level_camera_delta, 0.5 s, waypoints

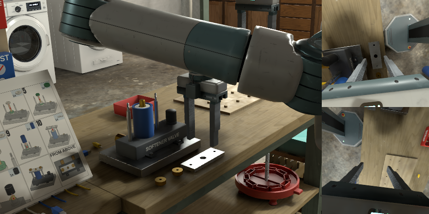R 289 298 1412, 0 100 0, -73 0 68, 90. L 90 469 1101, 0 100 1, 73 0 -68, 66. Base. Camera 538, -1 32 95, 100 4 0

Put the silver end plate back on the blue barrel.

R500500500500501501500 L500554499499500500500 B500500500
